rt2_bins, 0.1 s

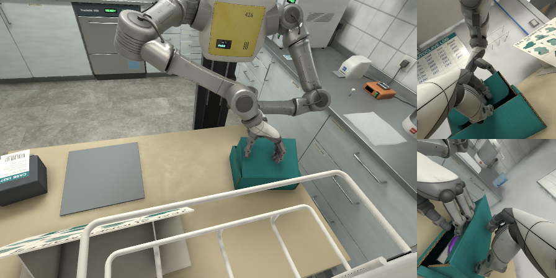R 639 36 128, 22 0 -98, 14 99 3, 81, tips 11 3 133, 22 100 135, 7 99 135, -11 100 131. L 556 40 98, 74 -1 -67, -67 0 -74, 10, tips 17 -38 133, 25 -69 136, 6 -61 133, -11 -68 131. Base. Camera 1089 -269 686, -68 16 -72, 11 99 12

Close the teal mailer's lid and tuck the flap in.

0 127 128 127 128 128 128 60 128 128 128 128 128 128 128 128 128 128 128 128 119 130 136 128 128 128 189 128 129 128 128 128 128 128 128 128 127 127 129 128 128 128
